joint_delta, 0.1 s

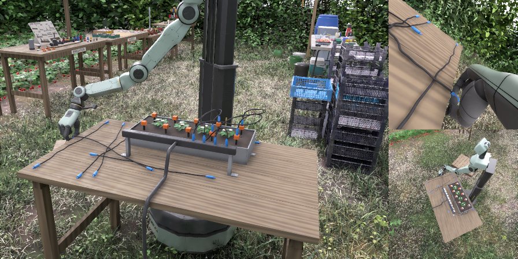R joints 22 34 41 41 -62 -78, 704 -112 739, 4 4 -100, 76 65 6, 0, tips 22 43 127, 25 66 130, 8 54 76, -13 52 68. Torso joints 685. Base. Camera 903 1667 1507, -43 -82 -38, -89 46 3

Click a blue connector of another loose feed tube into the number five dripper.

R502504502495496503501t504522489i505479487m500500500r500500500 B500500500
